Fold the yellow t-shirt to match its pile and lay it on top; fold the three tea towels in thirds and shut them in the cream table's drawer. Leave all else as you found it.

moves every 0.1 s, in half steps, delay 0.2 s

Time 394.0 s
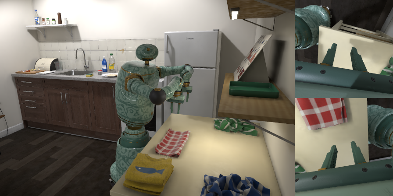C516 R547629604497600501406497535036e514581541 L573628674496600501594504465037e591572746

hold
hold
hold
hold
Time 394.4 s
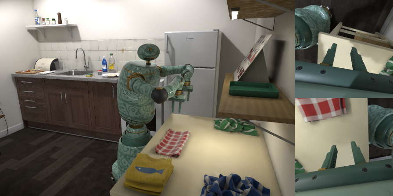C516 R549629607497600501406497535036e515581544 L575628677496600501594504465037e592572748

R533500499502500499500 L529500486497500499500
R567502496505500496500 L558502469496500500500
R586506494506500495500 L573508462494500501500
R588510493505500496500 L575510463493500499500
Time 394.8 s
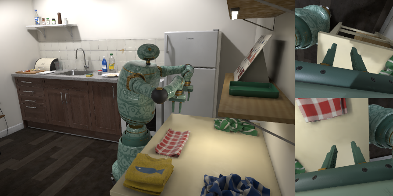C516 R553629607498600502406497535036e517582545 L579628675497600500594503465037e593574746

R590510494506500495500 L576510460492500497500
R590512494506502495500 L575512459492500497500
R590514494505502493500 L575516459492500497500
R590516494505500493500e533532535 L575518459493500499500
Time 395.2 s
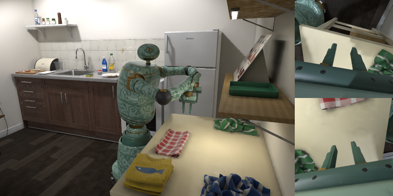C516 R572631605500600507406498535036e523586550 L595631666496600495594502465037e594578741

R588518493506500495500 L573518458493500499500
R585520492505500496500 L570520457493500499500
R581522492505500496500 L567522459493500499500
R577524494505500496500 L562526463493500499500
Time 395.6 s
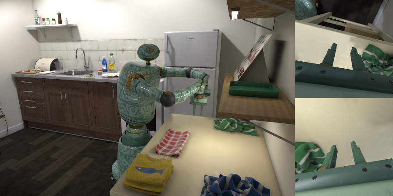C516 R589634603503599511406499535036e529590556 L608634658495599491594501465037e595581734

R573526493505500496500 L558526465
R566528494 L553526467496500500500
R557526494503500496500 L545524469496500500500
R551522495 L540524472
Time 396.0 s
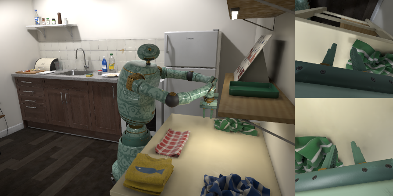C516 R607640601504599514406499535036e538594568 L623640649494599487593501464037e595587721

R542518495502502495500 L533520477496500497500
R531514496 L525514483
R517508498501500497500 L513508491497500499500
R506502499 L505502496
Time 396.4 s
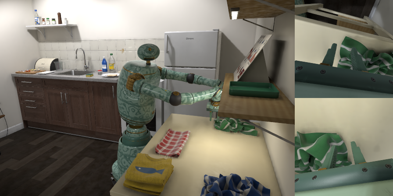C516 R616645600506599516407499536036e543595576 L631645644493599484593501464037e594590712

hold
hold
L498498501
hold
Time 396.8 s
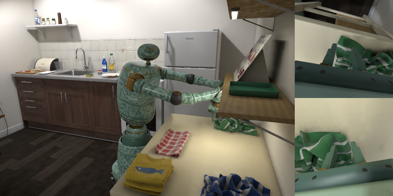C516 R618646600506598517406500535036e543595578 L632646642493598484593500464037e594590711

L497506499502504499500
L496518497505510497500
L496530495509516496500
L497532495509518496500
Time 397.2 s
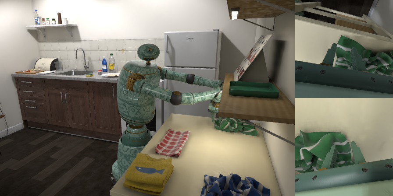C516 R618646600506598516406500535036e543595577 L632647642493599485593500462037e593591709

L497532495508518494500
L496530495508518494500
L496526497507514496500
L498520496505512497500
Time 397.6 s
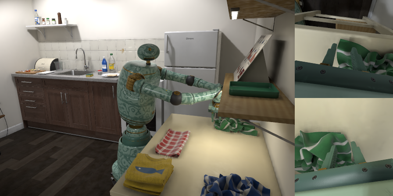C516 R618646600506598516406500535036e543595577 L631654641496600491587500451037e591594704

L499512498504508498500
L497504499
hold
L497504499500500500500
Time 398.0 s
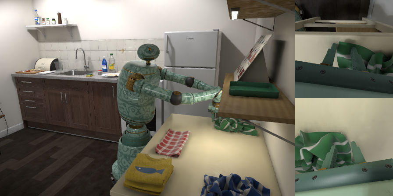C516 R618646600506598516406500535036e543595577 L631657641497600495583500444037e590595701

hold
hold
L500504500501500502494
L502504499501500502489
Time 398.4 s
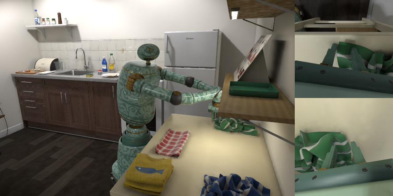C516 R618646600506598516406500535036e543595577 L631657640498600495583499444036e590595702

L503504496
L504504498500500500494
L505504497
L505504497498500501496
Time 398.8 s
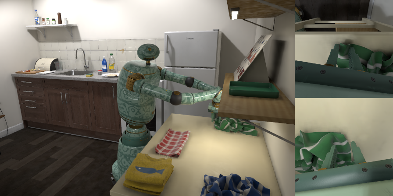C516 R618646600506598516406500535036e543595577 L632657640497600496583500444019e590594700

L505504496
L504504498500498500495
L504504498
L504504498501500502497
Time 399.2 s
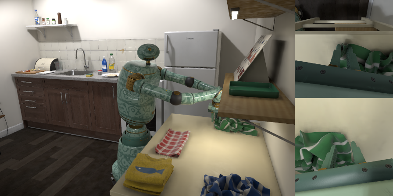C516 R618646600506598516406500535036e543595577 L633657639497600495583499444010e589594698

L505504497
L505504497500500500495
hold
hold
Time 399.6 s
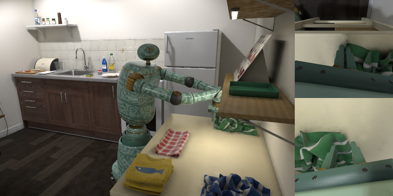C516 R618646600506598516406500535036e543595577 L634657639497600496583500444004e588594695

L500504500
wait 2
L493484504498496501500
L485462510498492501500
L480446514499490498500
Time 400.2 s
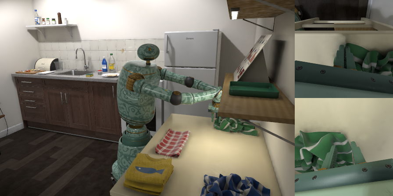C516 R618646600506598516406500535036e543595577 L634657638497600495583500445002e589593696

L477444516499490498500
L478446519496492495500
L477446522493492490500
L476448528492492488500
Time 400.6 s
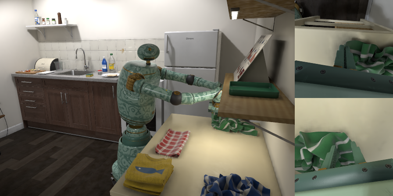C516 R618646600506598516406500535036e543595577 L630645642501600494587496450002e593590708

L476446528492492488500e510470566
L476450528493492490500
L476450528495490489500
L477452527496490491500
